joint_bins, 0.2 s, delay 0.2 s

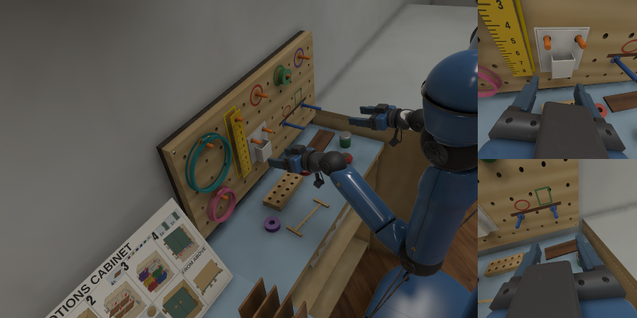R joints 5 -36 138 -6 -26 6, 432 -258 228, 96 -14 -24, -14 -99 0, 69. L joints -23 -5 120 -16 -47 7, 573 58 227, 92 -17 -34, -22 -97 -14, 70. Torso joints 664. Base. Camera 37 819 1016, 53 -56 -64, -80 -57 -17

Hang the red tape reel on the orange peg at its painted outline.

128 128 128 128 128 128 186 121 147 102 142 101 112 190 128 128 128 128
